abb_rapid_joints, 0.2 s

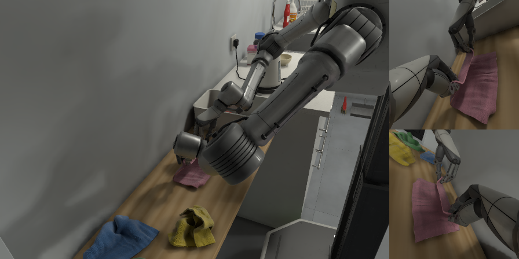R joints 46 33 -91 97 0 -35 68, 548 33 82, 12 13 -98, 66 73 17, 1, tips 17 43 135, 25 59 136, 7 62 138, -11 52 131. L joints 37 58 -81 102 29 -12 28, 561 193 81, 11 -14 -98, -57 80 -18, 0, tips 18 -47 133, 23 -64 136, 6 -63 136, -11 -56 131. Torso joints 926. Camera 139 1014 818, 35 -77 -54, -92 -38 -6
T_ROB_R: MoveAbsJ [46.2,33.3,-90.7,97.0,0.1,-35.0,68.4], vmax, fine, tool0;
T_ROB_R: g_MoveTo 1.1;
T_ROB_R: Set_thumb [17.2,43.0,134.8];
T_ROB_R: Set_index [24.9,58.8,136.4];
T_ROB_R: Set_middle [7.1,61.7,137.7];
T_ROB_R: Set_ring [-11.2,51.8,131.4];
T_ROB_L: MoveAbsJ [37.2,57.9,-80.8,102.0,29.3,-12.4,27.8], vmax, fine, tool0;
T_ROB_L: g_MoveTo 0.1;
T_ROB_L: Set_thumb [18.1,-47.2,132.6];
T_ROB_L: Set_index [23.2,-64.2,136.1];
T_ROB_L: Set_middle [5.9,-62.8,136.1];
T_ROB_L: Set_ring [-10.9,-56.1,131.2];
Set_torso [926.3];

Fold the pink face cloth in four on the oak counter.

T_ROB_R: MoveAbsJ [44.4,33.0,-90.6,97.2,-1.8,-35.5,68.5], vmax, fine, tool0;
T_ROB_R: g_MoveTo 0.0;
T_ROB_R: Set_thumb [19.3,60.2,127.8];
T_ROB_R: Set_index [23.0,47.3,132.1];
T_ROB_R: Set_middle [5.7,52.0,133.4];
T_ROB_L: MoveAbsJ [34.3,57.7,-79.2,102.5,27.2,-12.7,27.7], vmax, fine, tool0;
T_ROB_L: g_MoveTo 0.0;
T_ROB_L: Set_thumb [21.1,-74.1,118.4];
T_ROB_L: Set_index [21.4,-42.1,126.9];
T_ROB_L: Set_middle [5.5,-51.3,130.9];
T_ROB_L: Set_ring [-10.9,-56.0,131.3];
